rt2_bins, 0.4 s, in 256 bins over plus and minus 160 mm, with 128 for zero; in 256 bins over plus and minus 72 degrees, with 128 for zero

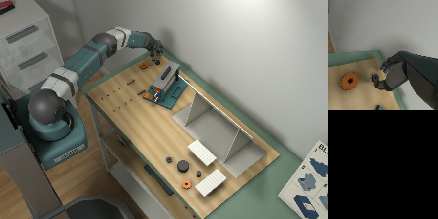R 712 361 55, 5 -7 -100, 82 57 0, 36, tips 15 21 124, 21 72 125, 4 72 125. Base. Camera -48 -895 1467, 33 52 -78, 83 -56 -2

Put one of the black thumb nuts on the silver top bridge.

0 128 126 107 128 128 128 157 128 128 128 128 128 128 128 128 128 128 128 128
